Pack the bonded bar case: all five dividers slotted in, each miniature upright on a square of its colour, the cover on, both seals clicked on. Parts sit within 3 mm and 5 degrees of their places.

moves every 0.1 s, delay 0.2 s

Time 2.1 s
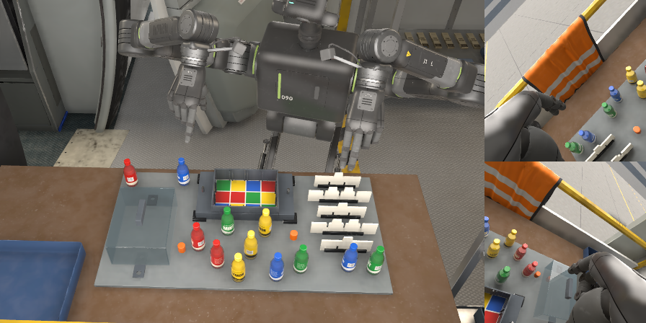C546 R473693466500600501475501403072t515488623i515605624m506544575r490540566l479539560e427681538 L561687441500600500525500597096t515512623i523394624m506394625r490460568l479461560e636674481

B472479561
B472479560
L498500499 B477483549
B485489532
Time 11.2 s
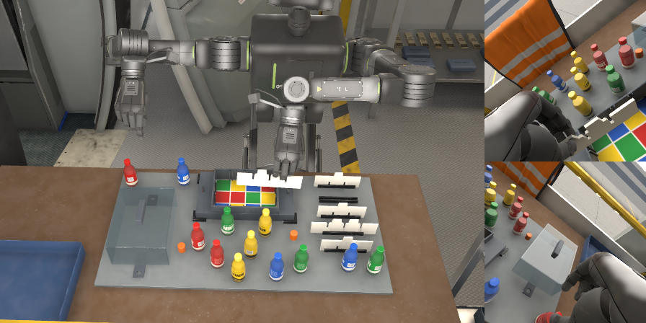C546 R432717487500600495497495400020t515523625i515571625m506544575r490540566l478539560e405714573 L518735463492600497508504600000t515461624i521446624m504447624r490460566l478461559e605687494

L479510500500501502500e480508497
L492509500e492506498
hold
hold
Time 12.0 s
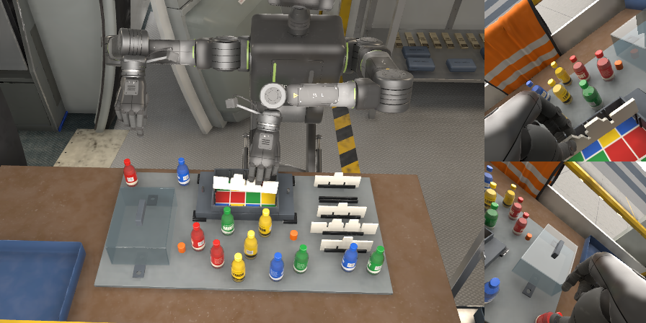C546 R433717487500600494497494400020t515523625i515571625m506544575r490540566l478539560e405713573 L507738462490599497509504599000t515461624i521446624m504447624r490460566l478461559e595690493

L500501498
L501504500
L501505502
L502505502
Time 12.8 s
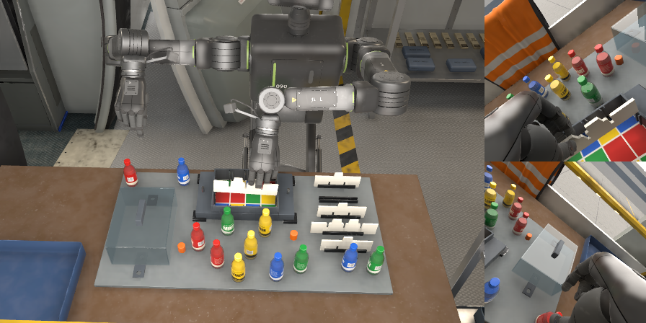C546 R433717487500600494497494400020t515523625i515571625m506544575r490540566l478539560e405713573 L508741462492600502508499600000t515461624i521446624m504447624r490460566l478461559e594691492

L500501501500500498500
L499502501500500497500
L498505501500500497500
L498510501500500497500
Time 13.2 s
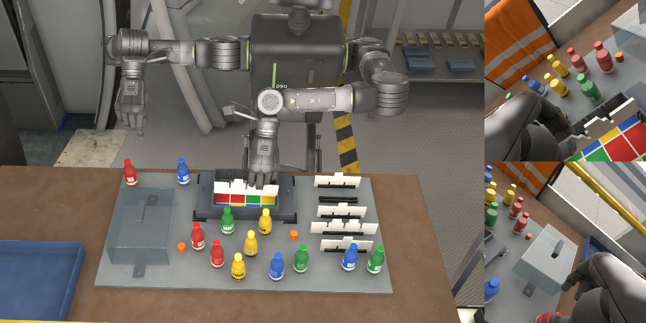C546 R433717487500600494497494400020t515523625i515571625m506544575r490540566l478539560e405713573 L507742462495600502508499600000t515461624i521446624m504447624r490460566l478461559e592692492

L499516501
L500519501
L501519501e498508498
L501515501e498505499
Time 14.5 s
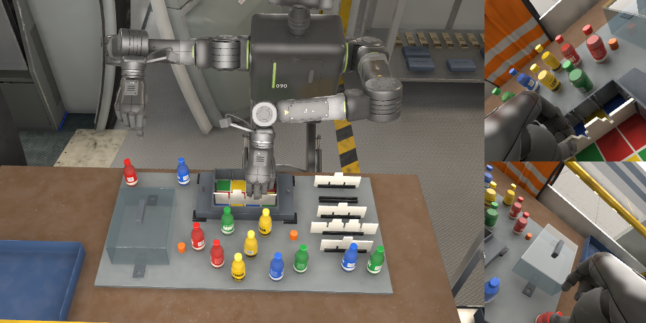C546 R433717487500600494497494400020t515523625i515571625m506544575r490540566l478539560e405713573 L506752462497600502509498600002t515463625i521446625m504446625r490460566l478461559e590696491

L501495501t500502500i500498500m500497500
L501489501t500504500i500496500m499496500
L504482500499500500500i501496500m500496500
L518478495t500503500m501496501
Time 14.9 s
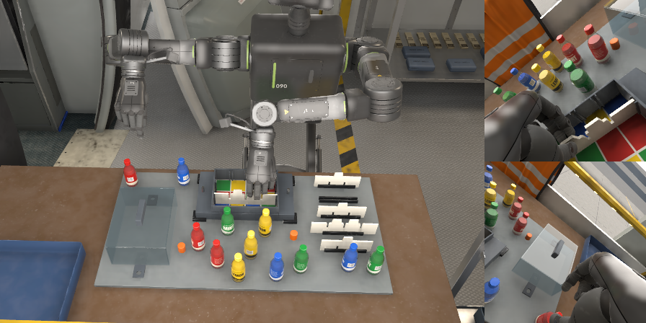C546 R433717487500600494497494400020t515523625i515571625m506544575r490540566l478539560e405713573 L507751462497600502508498600007t515465624i521443625m504443624r490460566l478461559e590695491

L534479489499499500500i502497501m502497501
L548486484499499500500e542492502
L554493482498499500500m501499500
L556498482498499499500m501499500
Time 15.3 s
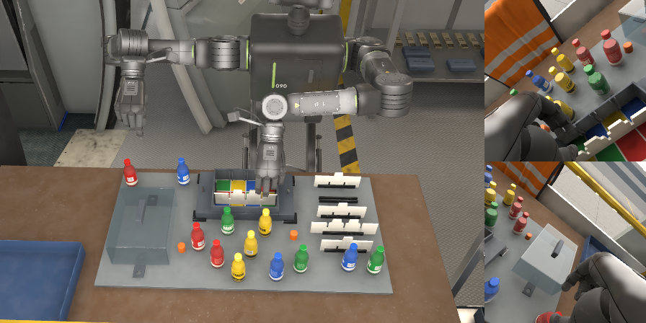C546 R432717487500600494497494400020t515523625i515571625m506544575r490540566l478539560e405713573 L518744458497600500507500600014t515468624i523439625m505439625r490460566l478461559e601692492

L556500482498499499500
L557501482e547504510
L557502481499499499500e544505512
L557501481498499499500e542505514
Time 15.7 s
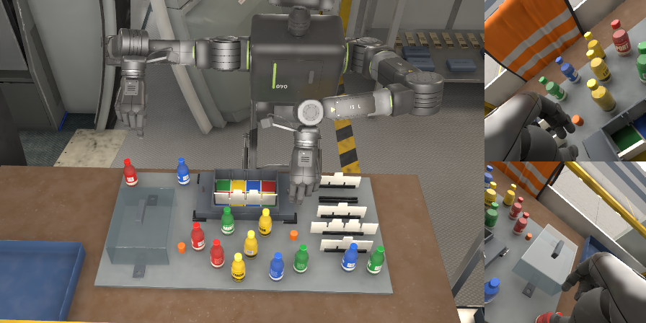C546 R433717487500600494497494400020t515523625i515571625m506544575r490540566l478539560e405714573 L539744450498600498506502600014t515468624i523439626m506438625r490460566l478461559e620693495

L556502482498499499500e539507515
L556503482e539509517
L551503483498499500500e534508517
L539509488
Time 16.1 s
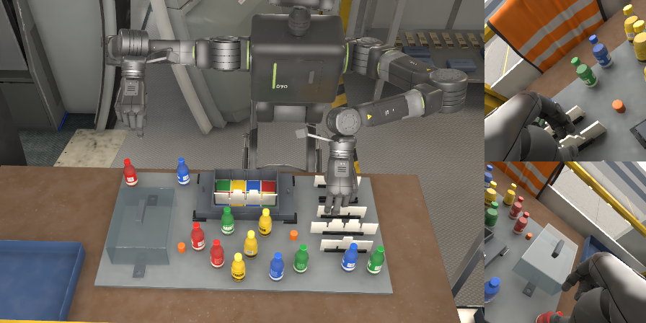C546 R433717487500600494497494400020t515523625i515571625m506544575r490540566l478539560e405714573 L561745442499600496505504600014t515468624i523439626m506438625r490460566l478461559e637695501

L524511493499499500500
L509507498
L503502500
hold
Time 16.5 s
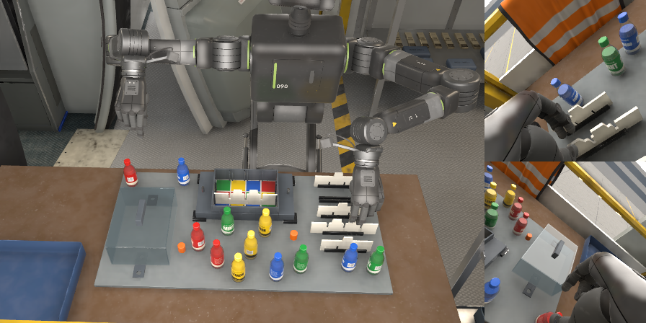C546 R433717487500600494497494400020t515523625i515571625m506544575r490540566l478539560e405714573 L572748438499600495504505600014t515468624i523439626m506438625r490460566l478461559e644699504

L501499501
hold
L501502501
L501506501500499499500
L501510501
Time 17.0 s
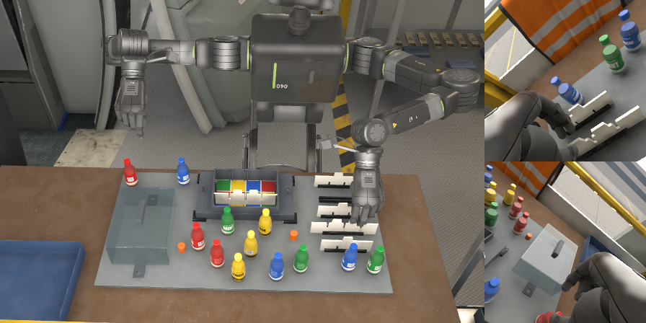C546 R433717487500600494497494400020t515523625i515571625m506544575r490540566l478539560e405714573 L572749438499600494503506600014t515468624i523439626m506438625r490460566l478461559e644699504

L501511501
L501509501
L501505501
hold
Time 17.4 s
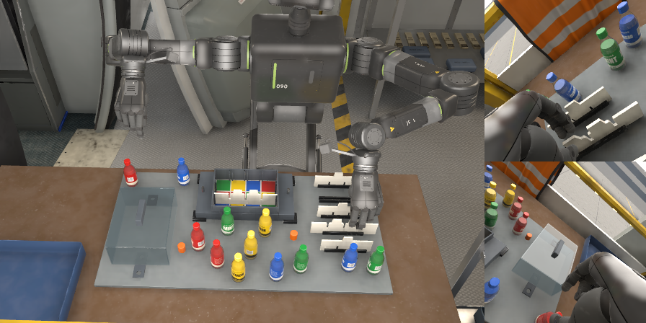C546 R432717487500600494497495400020t515523625i515571625m506544575r490540566l478539560e405714573 L572753438501600495503505600014t515468624i523439626m506438625r490460566l478461559e643701504

hold
hold
Lt500494500i498503500m499503500
hold
Lt501494500m499504500
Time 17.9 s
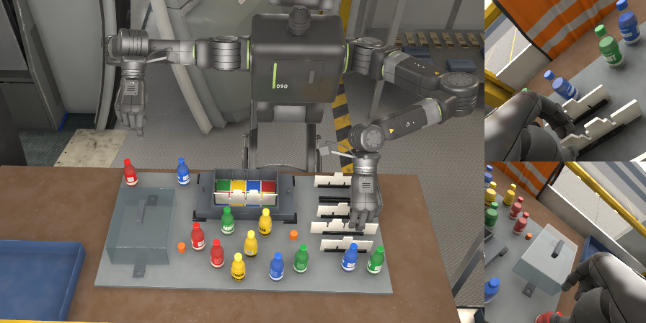C546 R432717487500600494497494400020t515523625i515571625m506544575r490540566l478539560e405714573 L572754438501600495503505600013t515467625i523439626m506439625r490460566l478461559e643701503

Lt501495499i499503499m499504499
Li500504499m499505499
Lm499505499
Lt500497499m499505498
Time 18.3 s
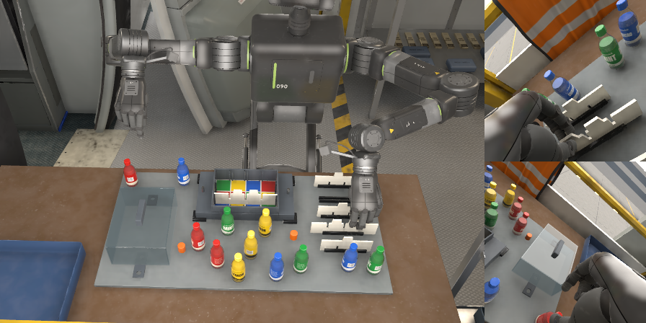C546 R433717487500600494497494400020t515523625i515571625m506544575r490540566l478539560e405714573 L572753438500600495503505600002t516460624i521443625m504444625r490460566l478461559e643701503

Lt500495499i499503500m500506498
Lt500492498m500506497
Lt500490498m501506497
Lt501489497i499506498
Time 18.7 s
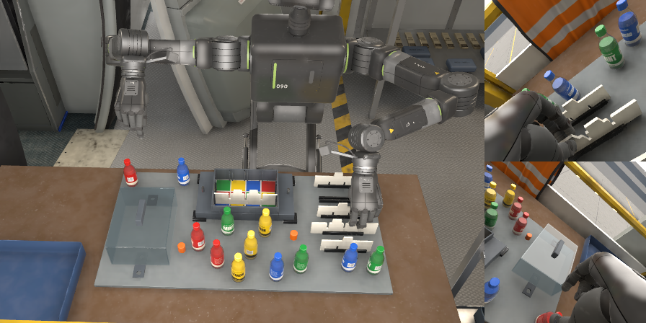C546 R432717487500600494497494400020t515523625i515571625m506544575r490540566l478539560e405714573 L572753438500600495503505600000t515461625i521445625m503446625r490460566l478461559e643701503

hold
hold
L501492501t500498498i501503499m500503498
L501484501m500505498
L498469502500500501500t499499498m500506497
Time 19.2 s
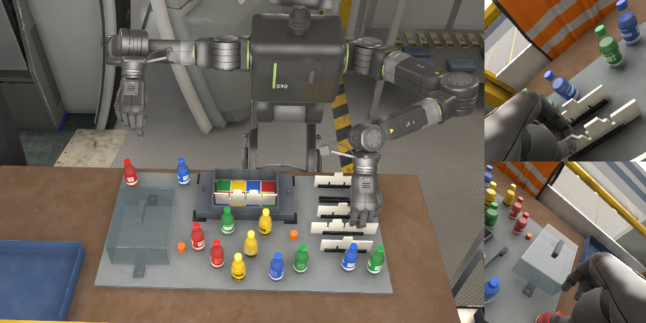C546 R433717487500600494497494400020t515523625i515571625m506544575r490540566l478539560e405714573 L572753438501600495503505600000t515461625i520445625m504446625r490460566l478461559e643701504

L494460505500501502500t500494498i500504499m501506497e497481503
L484453510t500490497i500504498
L473456516500501502500
L461466522
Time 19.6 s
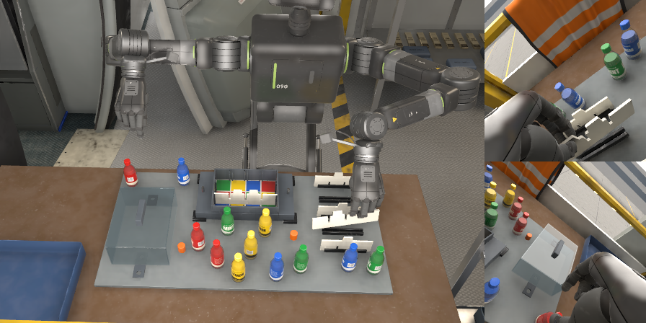C546 R433717487500600495497495400020t515523625i515571625m506544575r490540566l478539560e405714573 L570739440499600495503505600000t515463624i522447625m504449623r490460566l478461559e642694504

L456477525501501502500e471481491
L453485527e467483490
L451487528501501502500e465485490
L451490529501501502500e463488490
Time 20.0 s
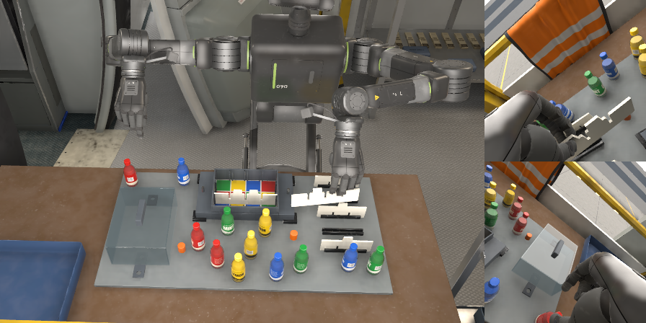C546 R432717487500600494497494400020t515523625i515571625m506544575r490540566l478539560e405714573 L553729449497600495504505600000t515462624i522446625m505448624r490460566l478461559e631687501

L450490528500501503500e461487492
L451490528500501502500e460487494
L451490528501501502500e457487496
L452489527501501502500e456488498
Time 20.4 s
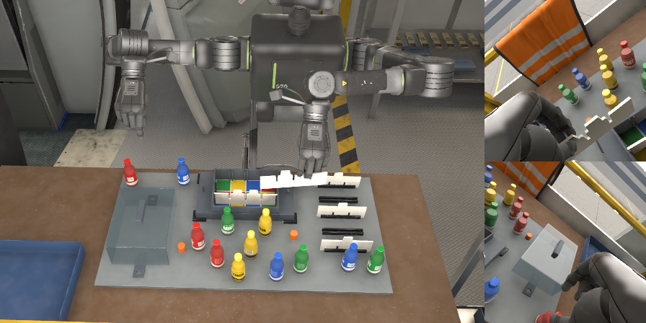C546 R433717487500600495497495400020t515523625i515571625m506544575r490540566l478539560e405714573 L533725460494600496506504600000t515462624i522446625m505448624r490460566l478461559e616682498

L452491527501501503500e456490500
L457498525
L465509521500501502500
L478525513
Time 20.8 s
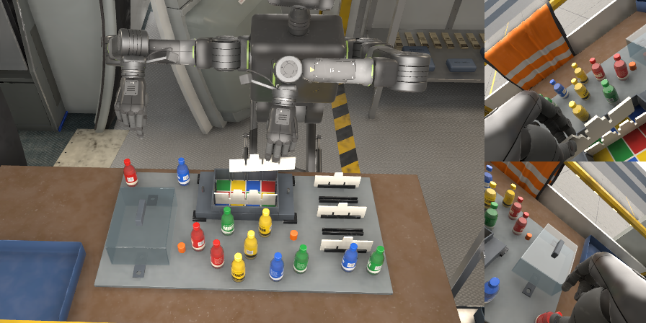C546 R432717487500600495497495400020t515523625i515571625m506544575r490540566l478539560e405714573 L514723470491600497506503600000t515462624i522446625m505448624r490460566l478461559e600678498

L491537506
L499536502
L501526501
L501512501
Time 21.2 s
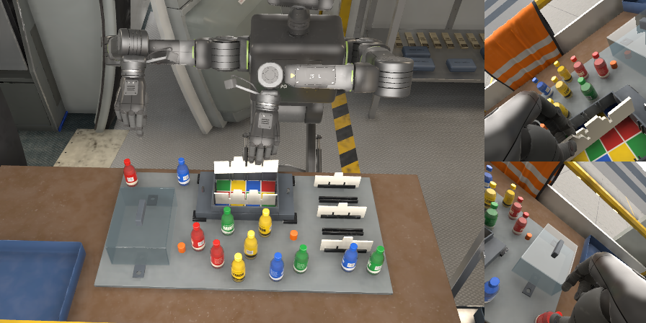C546 R433717487500600494497494400020t515523625i515571625m506544575r490540566l478539560e405714573 L507735473490600497507503600000t515462624i522446625m505448624r490460566l478461559e594683495

hold
hold
hold
hold
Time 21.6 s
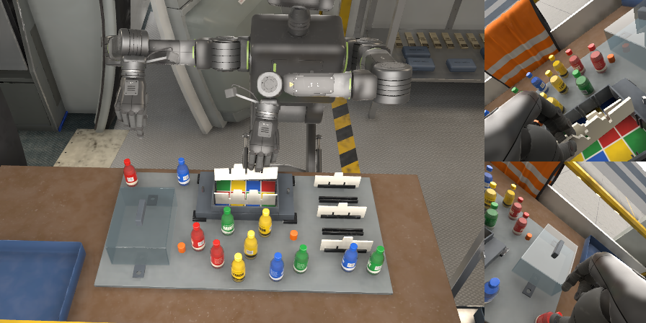C546 R432717487500600494497494400020t515523625i515571625m506544575r490540566l478539560e405714573 L507738473490599497507503600000t515462624i522446625m505448624r490460566l478461559e594685494

L502498499501502501500
L502498499501504502500e508499500
L502498499501506503500
L502499499501506503500
L501502500
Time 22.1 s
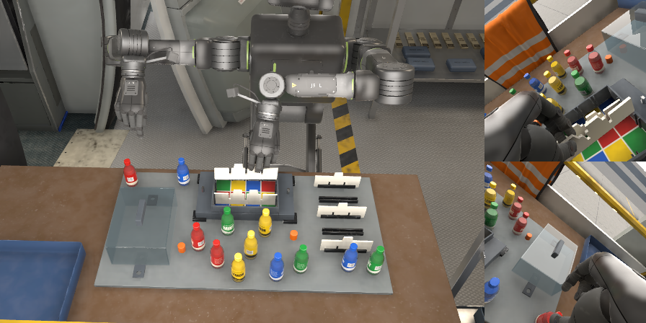C546 R433717487500600494497494400020t515523625i515571625m506544575r490540566l478539560e405714573 L508738473488599499512503599000t515462624i522446625m505448624r490460566l478461559e596685494

L501504500
L501505501
L501505501
L502503501
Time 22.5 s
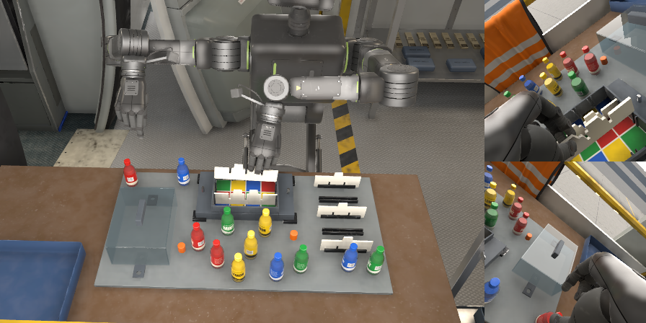C546 R433717487500600494497494400020t515523625i515571625m506544575r490540566l478539560e405714573 L508740472487599500515502599000t515462624i522446625m505448624r490460566l478461559e598687494

L503502501
L503501501500500499500
L502502501500500498500
L500501501500500498500
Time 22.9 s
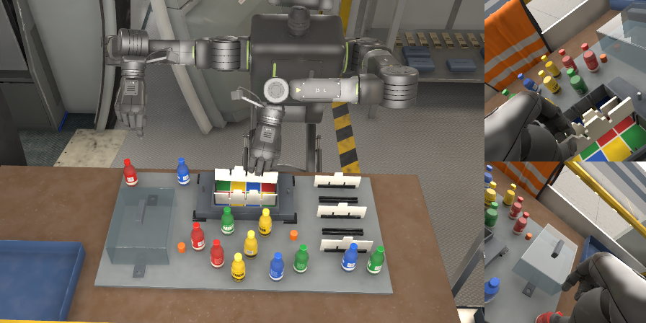C546 R433717487500600494497494400020t515523625i515571625m506544575r490540566l478539560e405714573 L508741473487599500515502599000t515462624i522446625m505448624r490460566l478461559e598687493

L499502501500500498500
L498505501500500497500
L498510501500500497500
L499516501
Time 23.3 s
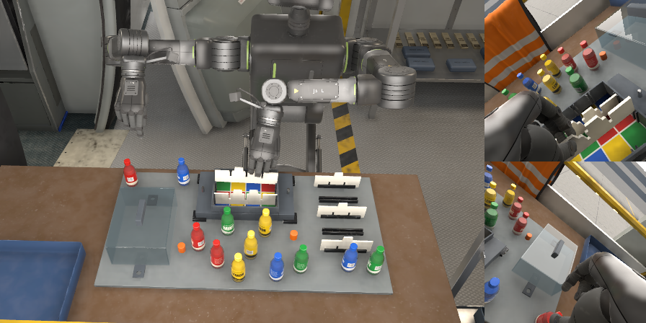C546 R433717487500600494497494400020t515523625i515571625m506544575r490540566l478539560e405714573 L508743473490600500515501599000t515462624i522446625m505448624r490460566l478461559e596688493

L500520501
L501519501
L501515501
L501507501
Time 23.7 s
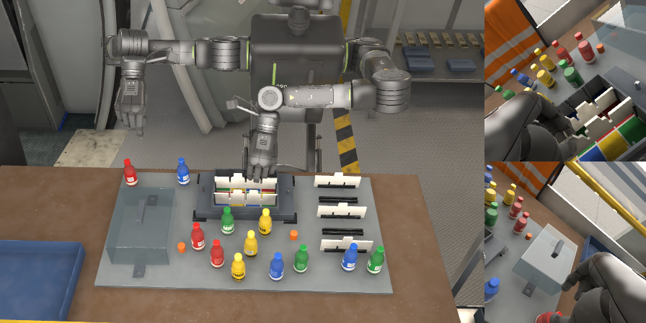C546 R433717487500600494497494400020t515523625i515571625m506544575r490540566l478539560e405714573 L507751473492600500515501599000t515462624i522446625m505448624r490460566l478461559e594691492

hold
L501499501
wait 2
L501499501500501500500t499498500i499501500m499500500
L501499501500502500500t499500500i500501500m500501500
L501498501500501500500t500501500i500499500m500499500
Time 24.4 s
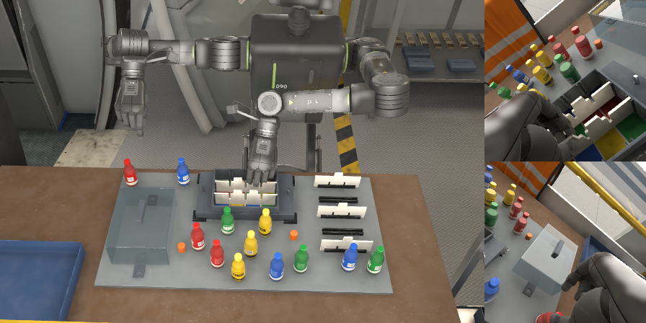C546 R433717487500600494497494400020t515523625i515571625m506544575r490540566l478539560e405714573 L507752473492600500515501599000t515462624i522446625m504448624r490460566l478461559e594692492

L501498501500499500500t500501500i500498500m500498500
L501497501t500502500i500497500m500497500
L501496501t500503500i500497500m500497500
L502490500t500504500i500496500m500496500e498491503
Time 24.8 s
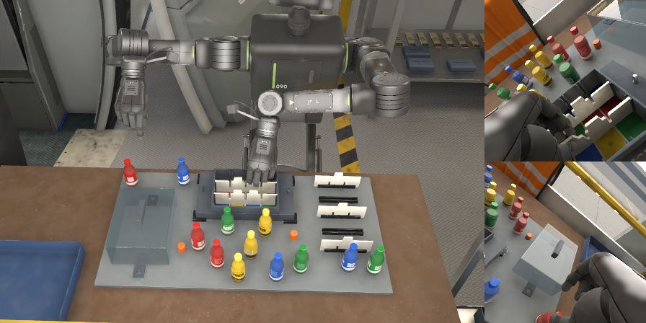C546 R433717487500600494497494400020t515523625i515571625m506544575r490540566l478539560e405714573 L507752473492600501515501599005t515464625i522444625m504446624r490460566l478461559e594692492

L505484499499499500500i501496500m501495501e501490503
L515479496499499499500m501495501e511488504
L529480492499498499500i502498500m502497501e524489504
L542484487499498499500
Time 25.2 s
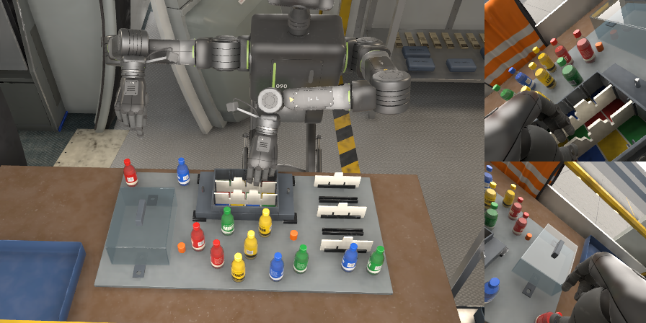C546 R432718487500600495497495400020t515523625i515571625m506544575r490540566l478539560e405713573 L509747472493600500514501599013t515468625i522439625m505440625r490460566l478461559e596689493

L550491485499497499500m501499500
L553497483499497498500m500499500
L553500483499497498500
L553502483499497498500e544504510
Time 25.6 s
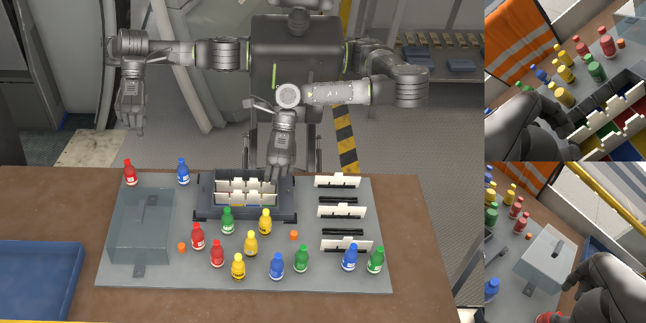C546 R433717487500600494497494400020t515523625i515571625m506544575r490540566l478539560e405714572 L524743467494600498511502599014t515468625i524438625m506439625r490460566l478461559e612688495

L554502484499497498500e543503513
L554502484498497498500e540503515
L553502484498497498500e539506516
L551503483499497498500e537509516
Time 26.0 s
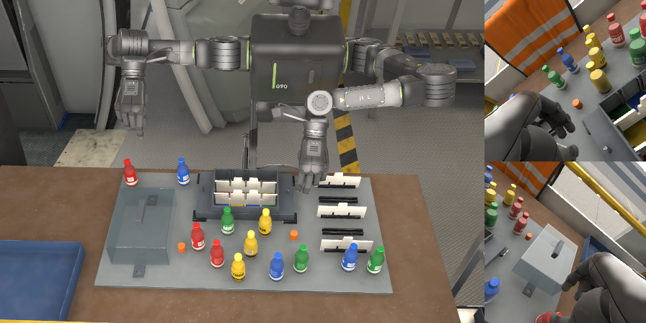C546 R433717487500600494497494400020t515523625i515571625m506544575r490540566l478539560e405713573 L545744460497600497507504600015t515468625i524438625m506438625r490460566l478461559e630689499

L547505485499497498500e533509516
L535509489e523510511
L520510494e513507506
L508506498
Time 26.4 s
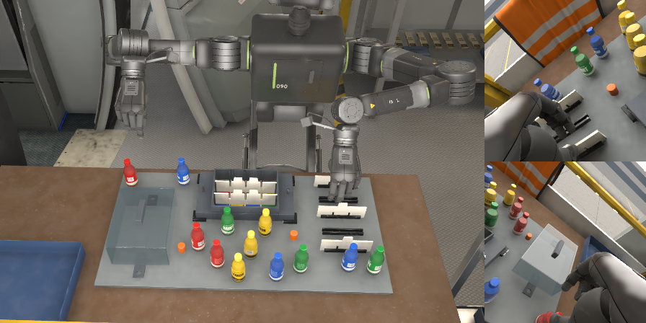C546 R433717487500600494497494400020t515523625i515571625m506544575r490540566l478539560e405714573 L564746453499600495504505600015t515468625i524438625m506438625r490460566l478461559e643693505

hold
hold
L501499501
hold
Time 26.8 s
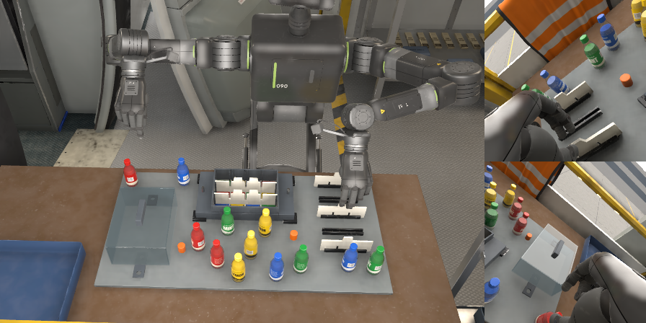C546 R432717487500600495497495400020t515523625i515571625m506544575r490540566l478539560e404713573 L567748452500600495504505600015t515468625i524438625m506438625r490460566l478461559e644694506

L501502501
L500507501
L500511501499499500500
L501512501
L501509501
